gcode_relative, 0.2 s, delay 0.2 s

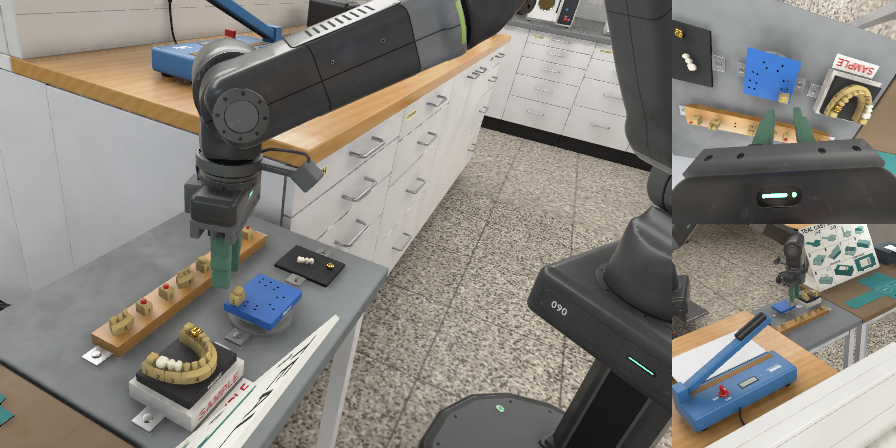R 639 -253 78, 0 0 -100, 63 78 0, 26. Camera 826 195 429, -53 -69 -49, -83 53 14

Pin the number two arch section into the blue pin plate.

G91 G1 X12.8 Y-12.7 Z-3.0 A0.1 B-0.4 C16.6 S25.9
